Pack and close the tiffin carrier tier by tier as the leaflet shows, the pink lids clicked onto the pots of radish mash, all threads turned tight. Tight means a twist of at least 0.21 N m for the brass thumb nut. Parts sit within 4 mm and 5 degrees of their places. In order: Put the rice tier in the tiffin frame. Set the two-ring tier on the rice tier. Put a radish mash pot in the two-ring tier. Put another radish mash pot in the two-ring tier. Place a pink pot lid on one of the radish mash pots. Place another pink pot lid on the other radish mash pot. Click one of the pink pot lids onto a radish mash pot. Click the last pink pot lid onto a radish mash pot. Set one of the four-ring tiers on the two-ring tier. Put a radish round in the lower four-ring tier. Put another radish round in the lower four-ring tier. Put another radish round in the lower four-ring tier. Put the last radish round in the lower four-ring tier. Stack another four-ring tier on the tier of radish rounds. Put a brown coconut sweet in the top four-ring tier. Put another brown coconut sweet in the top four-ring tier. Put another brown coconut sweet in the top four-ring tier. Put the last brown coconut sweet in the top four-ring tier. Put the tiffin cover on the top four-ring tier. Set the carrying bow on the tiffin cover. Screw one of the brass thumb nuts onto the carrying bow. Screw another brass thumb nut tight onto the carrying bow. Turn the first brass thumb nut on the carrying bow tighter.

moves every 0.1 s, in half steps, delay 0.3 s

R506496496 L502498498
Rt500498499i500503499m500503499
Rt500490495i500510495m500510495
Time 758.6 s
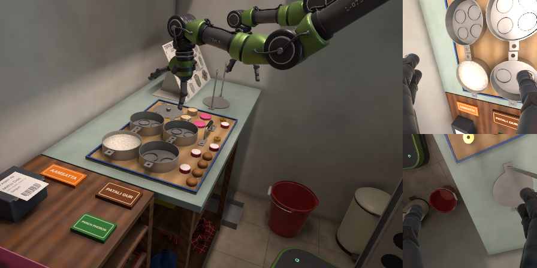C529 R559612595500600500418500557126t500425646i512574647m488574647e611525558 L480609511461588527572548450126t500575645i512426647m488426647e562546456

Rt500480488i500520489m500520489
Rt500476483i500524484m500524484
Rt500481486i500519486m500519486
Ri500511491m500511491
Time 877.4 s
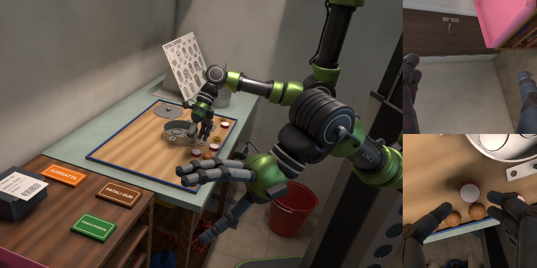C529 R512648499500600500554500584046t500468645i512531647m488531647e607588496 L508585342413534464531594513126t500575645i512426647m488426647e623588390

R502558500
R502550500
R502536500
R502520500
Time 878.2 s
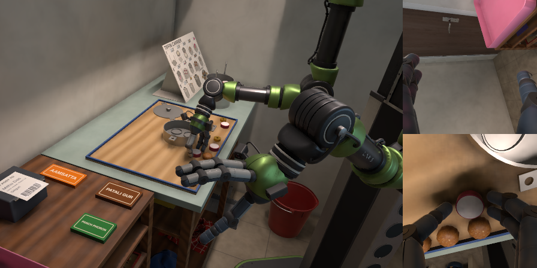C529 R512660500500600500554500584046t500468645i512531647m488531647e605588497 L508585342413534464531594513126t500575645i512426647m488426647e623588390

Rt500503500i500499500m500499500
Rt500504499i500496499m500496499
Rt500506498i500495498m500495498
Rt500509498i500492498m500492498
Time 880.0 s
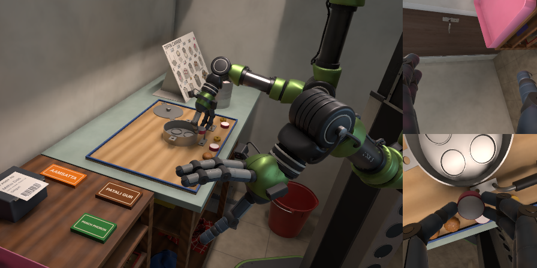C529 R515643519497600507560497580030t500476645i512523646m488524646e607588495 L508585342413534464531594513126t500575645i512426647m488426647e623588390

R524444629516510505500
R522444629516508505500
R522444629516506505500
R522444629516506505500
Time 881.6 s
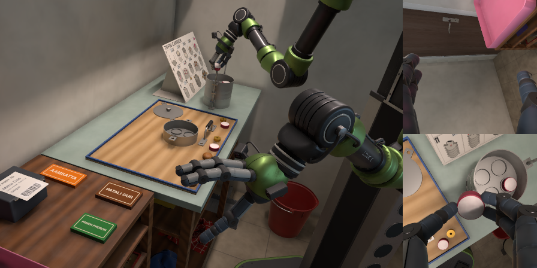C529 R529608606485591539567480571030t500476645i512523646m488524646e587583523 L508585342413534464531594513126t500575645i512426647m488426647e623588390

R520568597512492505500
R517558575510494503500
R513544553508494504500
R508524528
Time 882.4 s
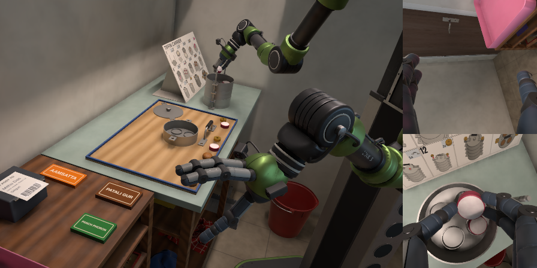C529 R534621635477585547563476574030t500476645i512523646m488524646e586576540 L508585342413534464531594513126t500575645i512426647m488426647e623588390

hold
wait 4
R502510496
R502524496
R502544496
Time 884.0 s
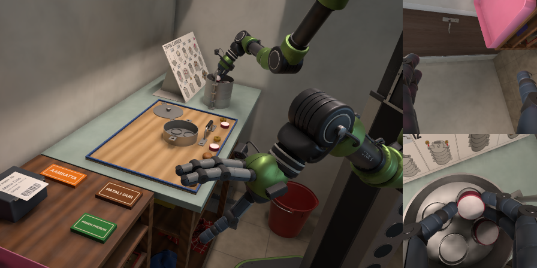C529 R534634635477585548563476574030t500476645i512523646m488524646e586577540 L508585342413534464531594513126t500575645i512426647m488426647e623588390

Ri500502500
Rt500499500m500501500
hold
hold
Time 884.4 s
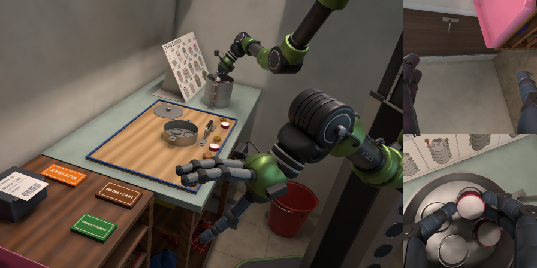C529 R534635635477585548563476574034t500474645i512525646m488526646e586577540 L508585342413534464531594513126t500575645i512426647m488426647e623588390

Rt500499500i500501500
R502490498i500502500m500501500
R502474498
R502448498t500495500i500505500m500505500
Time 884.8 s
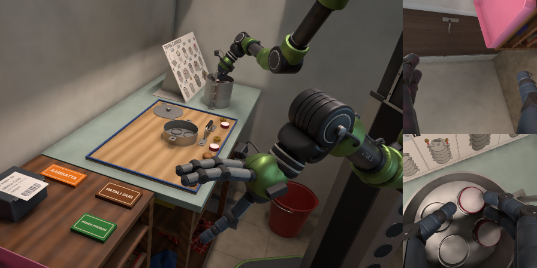C529 R534635635477585548563476574035t500473645i512526646m488526646e586577540 L508585342413534464531594513126t500575645i512426647m488426647e623588390

R502418498
R503400488
R502396472500496502500
R503406444500494504500
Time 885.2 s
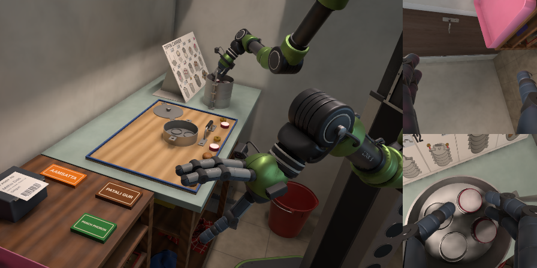C529 R534630635477585548563476574041t500470645i512529646m488529646e586577540 L508585342413534464531594513126t500575645i512426647m488426647e623588390

R501418416502490504500
R502440392502486504500
R501464378500484502500
R500492370498484500500
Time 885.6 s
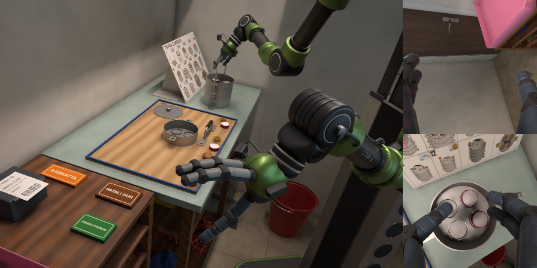C529 R534613630474584547561476575046t500468645i512531646m488531646e587578538 L508585342413534464531594513126t500575645i512426647m488426647e623588390

R498518370498484498500
R498536372496484498500
R498546374496484496500
R500550374494484494500
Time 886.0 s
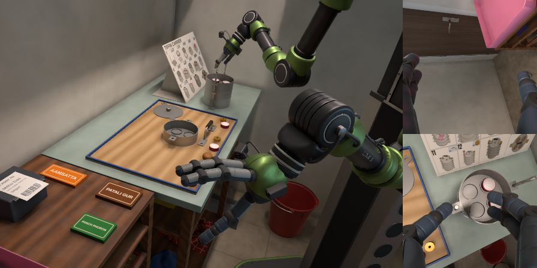C529 R533608610470584546555476580046t500468645i512531646m488531646e590583524 L508585342413534464531594513126t500575645i512426647m488426647e623588390

R500550374494486492500
R500550374491486490500
R499550376489486489500
R499552376489486487500
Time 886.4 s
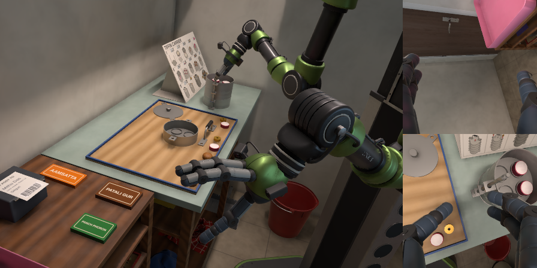C529 R533615591468585542548477585046t500468645i512531646m488531646e595587508 L508585342413534464531594513126t500575645i512426647m488426647e623588390

R499552378487486485500
R499552378485486485500
R499550378483486483500
R499550378483486481500
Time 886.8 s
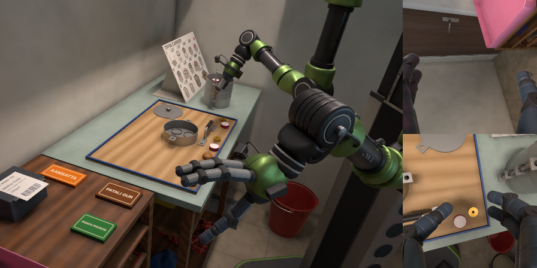C529 R532625567471590534538478590046t500468645i512531646m488531646e602588496 L508585342413534464531594513126t500575645i512426647m488426647e623588390

R499552376481486479500
R499552378479486479500
R497552378477488477500
R497548382477488477500
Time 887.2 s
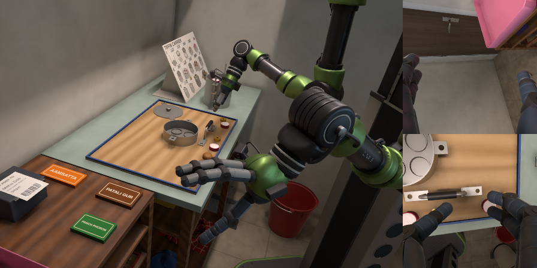C529 R531632549478594525530482594046t500468645i512531646m488531646e608587490 L508586342413534464531594513126t500575645i512426647m488426647e623588390

R497546388477488477500
R498540404479490479500
R498530428483492485500
R499518454487496491500
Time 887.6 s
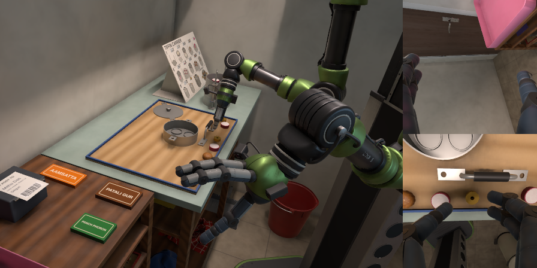C529 R531641528489599512521491597046t500468645i512531646m488531646e612587490 L508586342413534464531594513126t500575645i512426647m488426647e623588390

R501508476
hold
hold
hold
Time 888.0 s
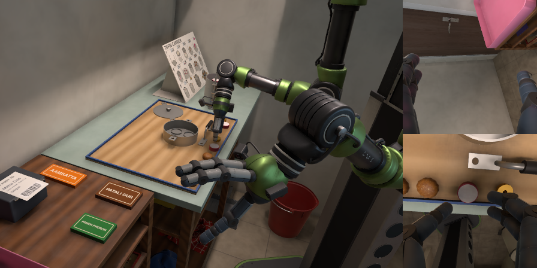C529 R530647513500600501516499599046t500468645i512531646m488531646e611587493 L508586342413534464531594513126t500575645i512426647m488426647e623588390

hold
hold
hold
R500500502
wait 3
R502516502
R502534502500498498500
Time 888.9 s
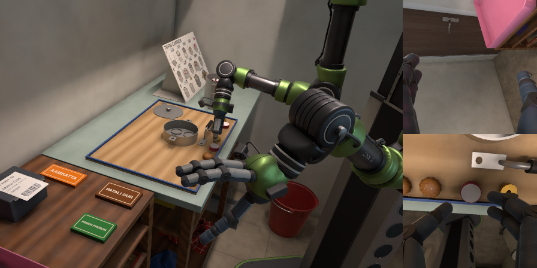C529 R530648513500600500516500599046t500468645i512531646m488531646e611587493 L508585342413534464531594513126t500575645i512426647m488426647e623588390

R504552502
R502560502
R502552502
R502536502
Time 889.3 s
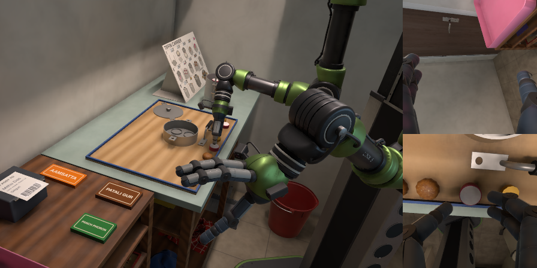C529 R530650513500600500516500599046t500468645i512531646m488531646e610587493 L508585342413534464531594513126t500575645i512426647m488426647e623588390

R502520502
hold
R502502500
Rt500503500i500496500m500496500
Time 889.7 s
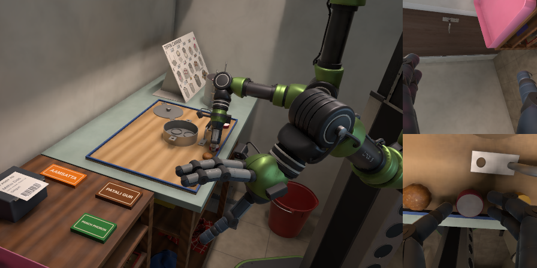C529 R530659513501600500515500599046t500468645i512531646m488531646e609588494 L508585342413534464531594513126t500575645i512426647m488426647e623588390

Rt500511500i500488500m500489500
hold
Rt500502500i500498500m500499500
Rt500503499i500498499m500498499
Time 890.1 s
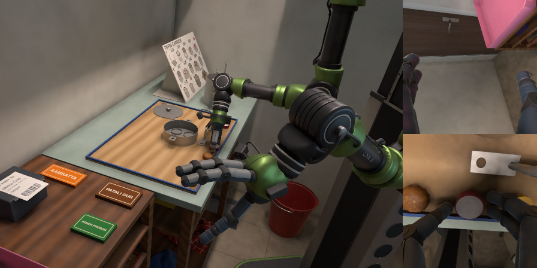C529 R530660513501600500515500599043t500469645i512529646m488529646e609588494 L508585342413534464531594513126t500575645i512426647m488426647e623588390

Rt500507498i500496498m500495498
Rt500507498
Rt500508498i500494499m500493499
hold
Ri500494499
hold
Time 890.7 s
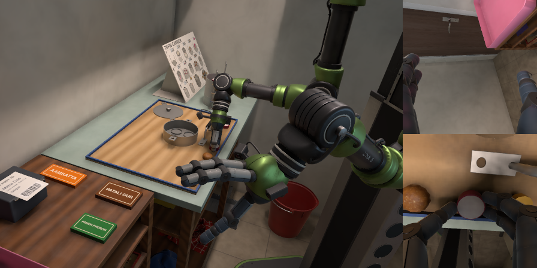C529 R530660513501600500515500599032t500475645i512524646m488524646e609588494 L508586342413534464531594513126t500575645i512426647m488426647e623588390

hold
R502480502
R500462506500502500500
R501442522500510500500
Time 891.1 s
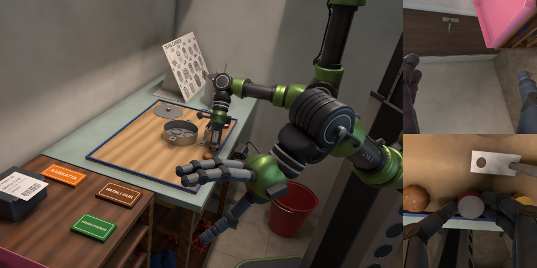C529 R530660513501600500515500599031t500476645i512523646m488524646e609588494 L508585342413534464531594513126t500575645i512426647m488426647e623588390

R500432540498520498500
R500430562498532496500
R501434580496542496500
R501440590496546496500
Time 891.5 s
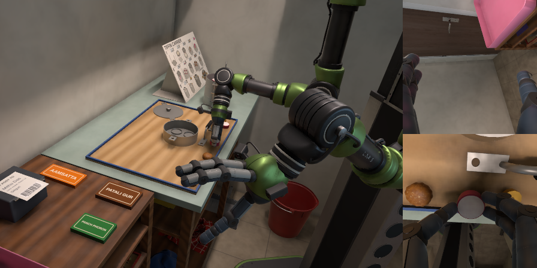C529 R530655514501600500517500599031t500476645i512523646m488524647e609587493 L508585342413534464531594513126t500575645i512426647m488426647e623588390

R502444594496548494500
R500448596496548494500
R502452596496548496500
R502454596494548496500
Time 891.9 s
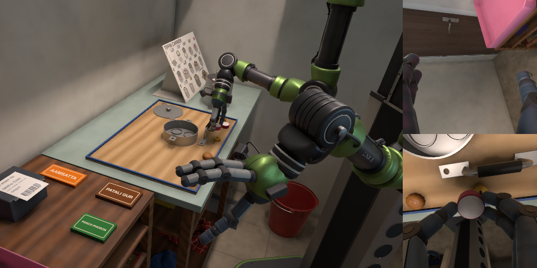C529 R530643528502600497541502591031t500476645i512523646m488524647e606588494 L508586342413534464531594513126t500575645i512426647m488426647e623588390

R502454594494548498500
R502454594494548498500
R502454594496548498500
R502452594496548498500
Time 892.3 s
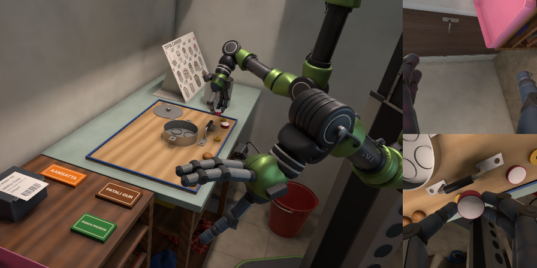C529 R530635544503600492565504576031t500476645i512523646m488524647e600588499 L508585342413534464531594513126t500575645i512426647m488426647e623588390

R502452594494548498500
R502452594494548500500
R504454594494548500500
R504454594494548500500
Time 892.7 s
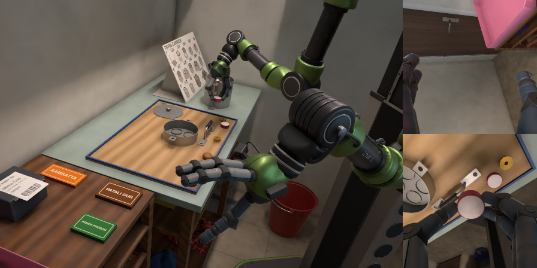C529 R530627560501599488583505555031t500476645i512523646m488524647e594587506 L508585342413534464531594513126t500575645i512426647m488426647e623588390

R504454594494548500500
R504452594494548502500
R502452594496548502500
R503452592496548502500
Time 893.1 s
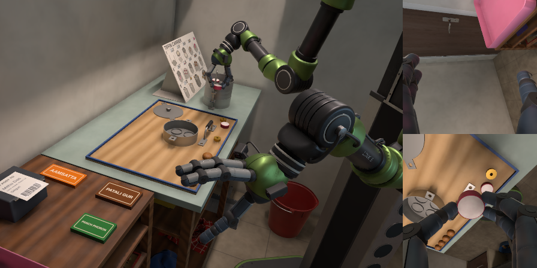C529 R530620576497599484595507529031t500476645i512523646m488524647e590586516 L508585342413534464531594513126t500575645i512426647m488426647e623588390

R503454592496548502500
R503456592496548504500
R503462592496548504500
R503474592496548504500
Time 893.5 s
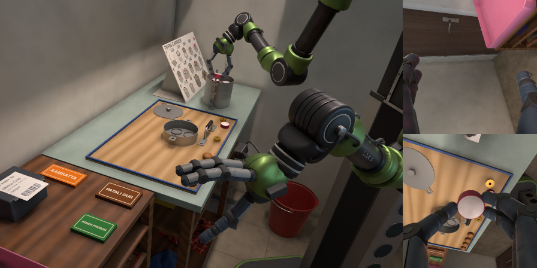C529 R530612592492598482600509501031t500476645i512523646m488524647e587583526 L508585342413534464531594513126t500575645i512426647m488426647e623588390

R503488590496548504500
R501508588496548504500
R503528584498546504500
R502554574498540504500
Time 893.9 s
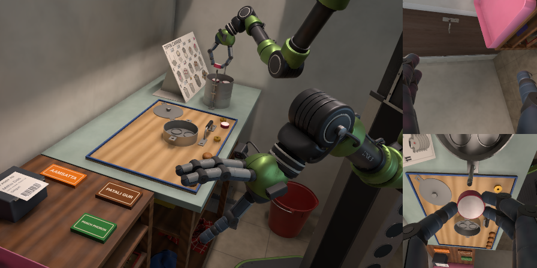C529 R530607608484597482596510473031t500476645i512523646m488524647e586579535 L508585342413534464531594513126t500575645i512426647m488426647e623588390

R504572560500532504500
R504574540500522504500
R503560524502516502500
R503536512
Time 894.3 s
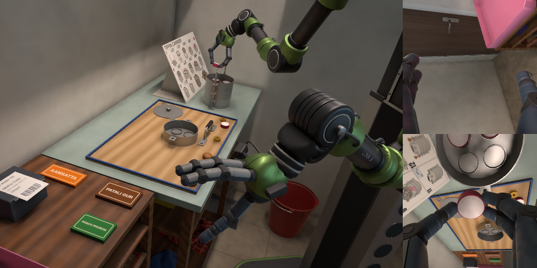C529 R530612622478596484586511450031t500476645i512523646m488524647e585576541 L508585342413534464531594513126t500575645i512426647m488426647e623588390

hold
hold
R502500498
hold
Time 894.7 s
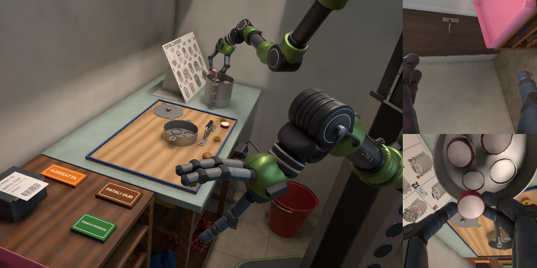C529 R530621626476596486581512442031t500476645i512523646m488524647e586575542 L508585342413534464531594513126t500575645i512426647m488426647e623588390

hold
hold
hold
R504496496
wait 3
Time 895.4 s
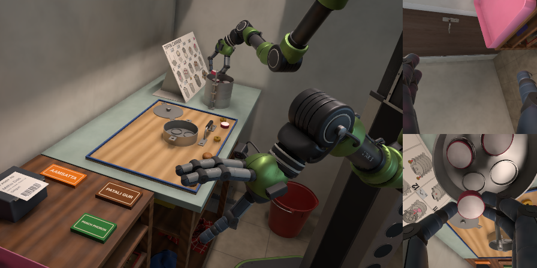C529 R530622627476596487581513442031t500476645i512523646m488524647e586576542 L508585342413534464531594513126t500575645i512426647m488426647e623588390

R502510498
R502526500
R502544500
R502556500m500493498
R502552500
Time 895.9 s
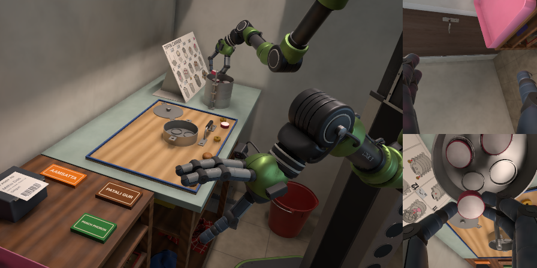C529 R530622626476596487581513442031t500476645i512523646m488524647e586576542 L508585342413534464531594513126t500575645i512426647m488426647e623588390

R502542498
R502528498
R502520498t500505499i500495499m500495499
Rt500502500i500498500m500498500
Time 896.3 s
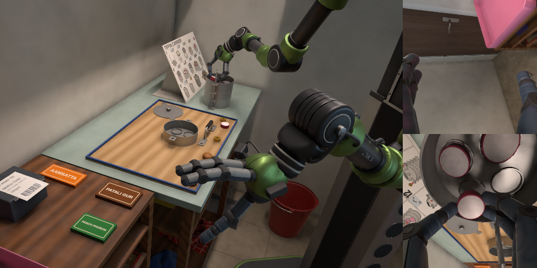C529 R530631626476596487581512442031t500476645i512523646m488524646e586576542 L508585342413534464531594513126t500575645i512426647m488426647e623588390

Rt500499500i500501500m500501500
Rt500498500i500502500m500502500
Rt500498500i500502500m500502500
hold
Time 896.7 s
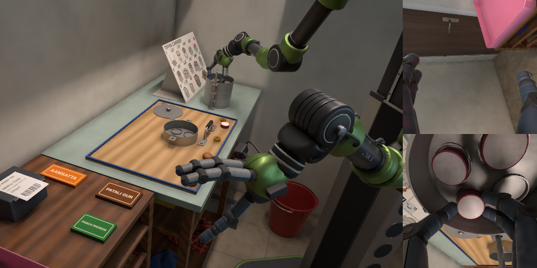C529 R530636626476596487581512442031t500475645i512524647m488524647e586575542 L508585342413534464531594513126t500575645i512426647m488426647e623588390

Ri500501500
hold
hold
R502480500
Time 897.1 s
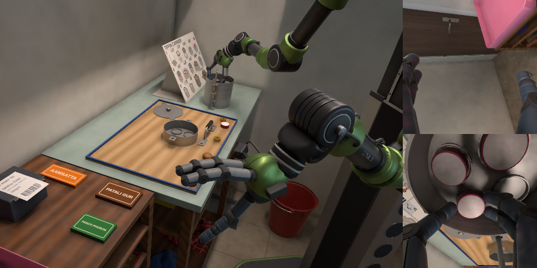C529 R530636626476596487581513442035t500473645i512526647m488526647e586575542 L508585342413534464531594513126t500575645i512426647m488426647e623588390

R502460498t500499500
R504428494502498500500i500501500m500501500
R505406488502494500500t500496500i500504500m500504500
R507390476502486498500t500496500i500504500
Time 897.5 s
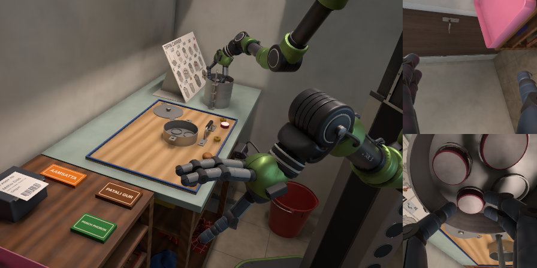C529 R530634626476596487581513442036t500473645i512526647m488526647e586576542 L508585342413534464531594513126t500575645i512426647m488426647e623588390

R510390463502478496500m500504500
R513412451502470494500i500502500
R515438441502464494500
R516466431504460494500
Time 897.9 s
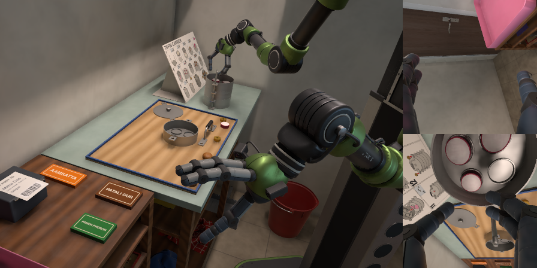C529 R530619624477596488583513446043t500470645i512530647m488529647e586576541 L508585342413534464531594513126t500575645i512426647m488426647e623588390

R518484425504456494500
R519500423506454494500t500499501
R519514423506454494500
R517536421506454494500
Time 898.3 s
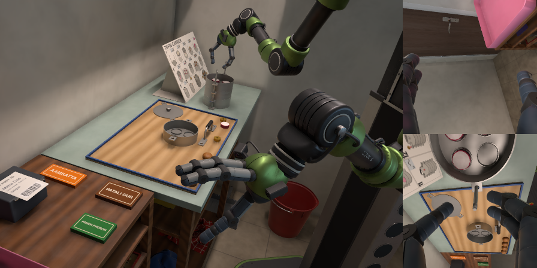C529 R532609614483598486593511464045t500469645i512531647m488531647e586578538 L508585342413534464531594513126t500575645i512426647m488426647e623588390

R517552421508454496500
R517562421508452496500
R519566421508452496500
R519568421508454496500
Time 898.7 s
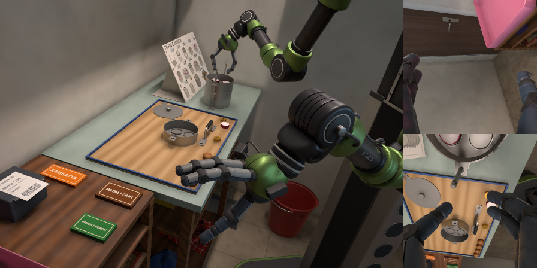C529 R535613601491599486599508491046t500468646i512531647m488531647e588581531 L508585342413534464531594513126t500575645i512426647m488426647e623588390

R519570421508454498500
R519570421508454498500
R519570421508454500500
R519570421508454500500
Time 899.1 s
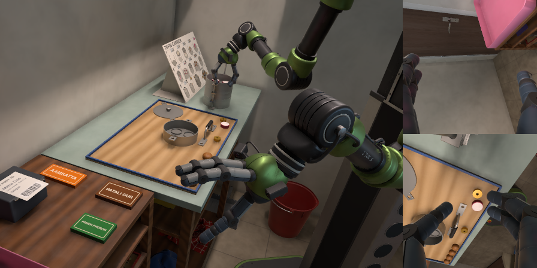C529 R538624588497599490598505518046t500468646i512531647m488531647e591584521 L508585342413534464531594513126t500575645i512426647m488426647e623588390

R519568421510456499500
R518566425510456499500
R518560431508460500500
R515548445506468502500
